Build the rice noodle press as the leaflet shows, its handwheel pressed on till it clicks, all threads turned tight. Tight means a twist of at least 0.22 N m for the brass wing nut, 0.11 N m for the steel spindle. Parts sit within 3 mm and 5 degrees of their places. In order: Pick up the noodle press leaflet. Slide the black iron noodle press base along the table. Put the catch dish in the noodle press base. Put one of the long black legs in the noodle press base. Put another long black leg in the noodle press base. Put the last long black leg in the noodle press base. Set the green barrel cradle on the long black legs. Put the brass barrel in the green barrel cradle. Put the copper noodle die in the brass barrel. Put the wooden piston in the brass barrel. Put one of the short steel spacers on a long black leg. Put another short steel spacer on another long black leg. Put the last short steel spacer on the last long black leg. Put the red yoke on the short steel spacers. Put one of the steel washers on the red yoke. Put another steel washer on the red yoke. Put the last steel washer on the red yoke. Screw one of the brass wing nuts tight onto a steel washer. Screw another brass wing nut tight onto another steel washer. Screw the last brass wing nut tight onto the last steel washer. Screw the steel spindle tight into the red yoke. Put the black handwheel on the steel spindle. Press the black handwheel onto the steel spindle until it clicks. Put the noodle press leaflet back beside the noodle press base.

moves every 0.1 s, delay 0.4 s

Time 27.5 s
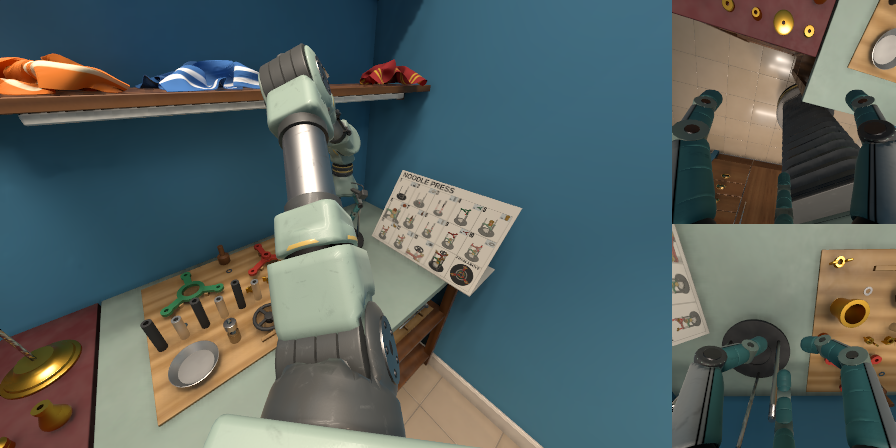C532 R502595412500600500401500486044t500470647i526515647m474515646e483503352 L393574245500600500511500599142t500582647i571459647m429459647e403524176 E416532

R495526500
R499515499
hold
hold
hold
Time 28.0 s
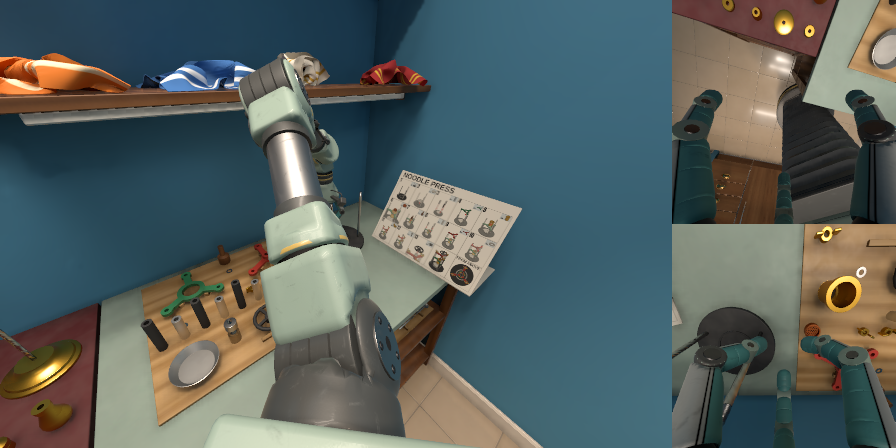C532 R489604413500600500401500486044t500470647i526515647m474515646e477508354 L393574245500600500511500599142t500582647i571459647m429459647e404524176 E416532

hold
hold
hold
R502498499
hold
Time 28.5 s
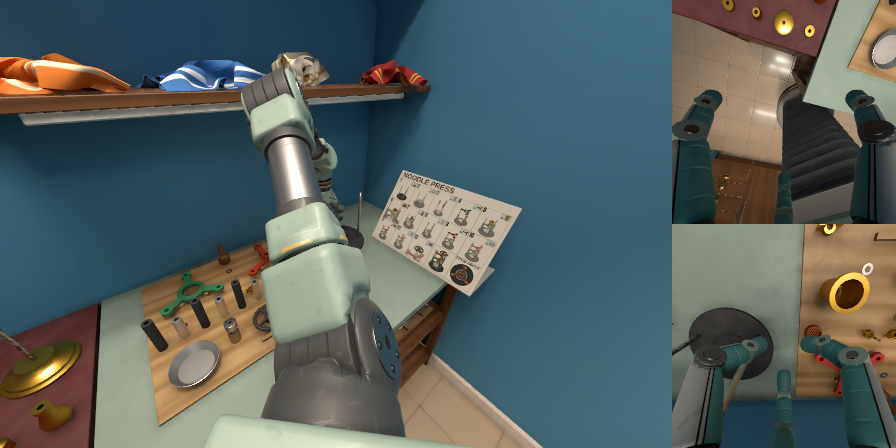C532 R489608413500600500401500486044t500470647i526515647m474515646e476510355 L393574245500600500511500599142t500582647i571459647m429459647e404524176 E416532

hold
R504500507
R507502516
R511503524
R512504527
R512504527
R511504525
R509503521
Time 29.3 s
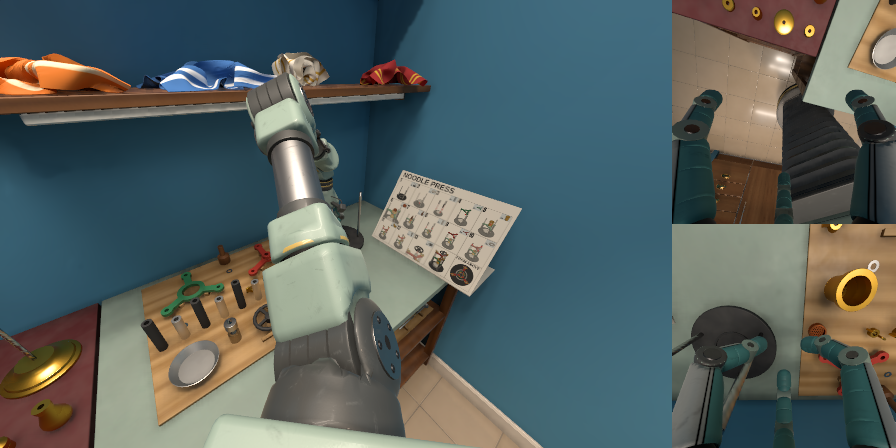C532 R490608416500600500401500486044t500470647i526515647m474515646e478511357 L393574245500600500511500599142t500582647i571459647m429459647e404524176 E416532

R508502516
R505500510
R503499504
hold
Rt500504500i496498500m503498500
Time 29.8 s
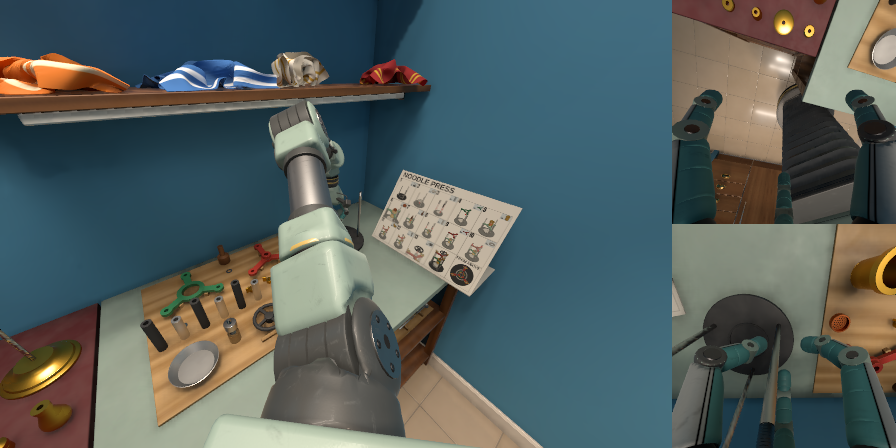C532 R494611427500600499401500486044t500470647i526515647m474515646e483522363 L393574245500600500511500599142t500582647i571459647m429459647e404524175 E416532

Rt500505500m504498500
Rt500505500i496497500m504498500
Rt500505500i496497500m504498500
Rt500505500i496497500m504498500
Rt500505500i495498500m504498500
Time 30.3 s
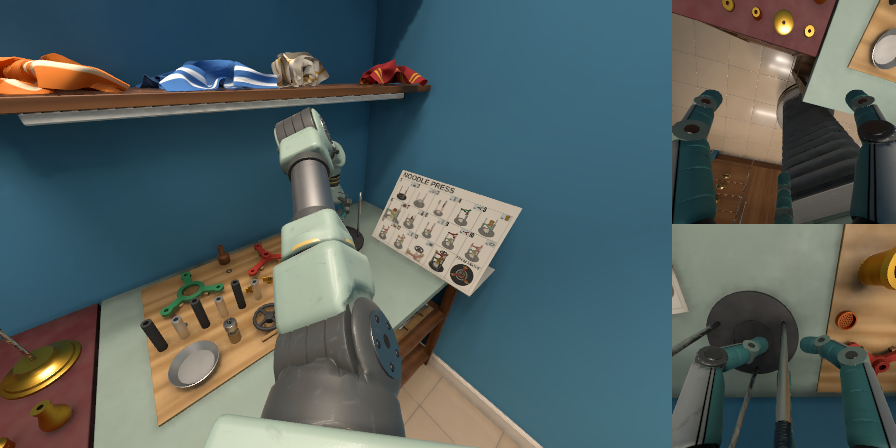C532 R495611429500600500401500486041t500472647i525514647m475514646e485525365 L393574245500600500511500599142t500582647i571459647m429459647e404524175 E416532

Rt500505500i495498500m504498500
Rt500505500i495498500m504498500
Rt500505500i495497500m504497500
Rt500505500i495497500m504497500
Rt500505500i495497500m504497500
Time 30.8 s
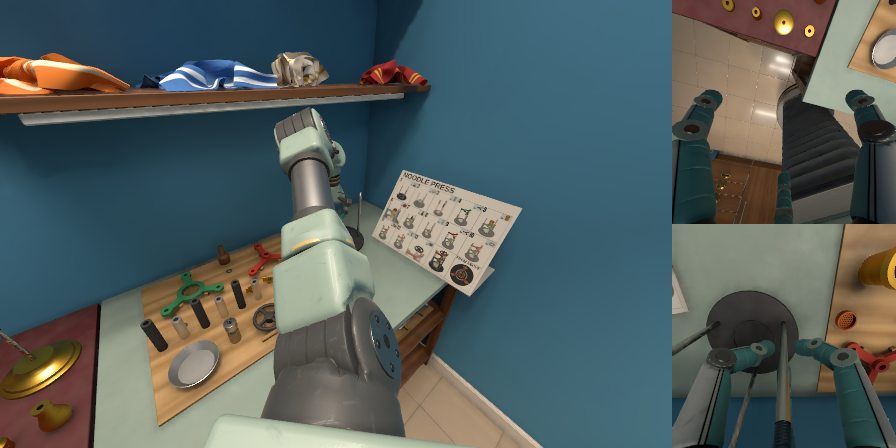C532 R495611429500600500401500486026t500480647i518510647m481511646e485524365 L393574245500600500511500599142t500582647i571459647m429459647e404524175 E416532

Rt500505500i495497500m504498500
Rt500501500i495497500m504498500
Ri495497500m505498500
Rt500499499i499499499m505497500
Rt500502499i497498498m501499499
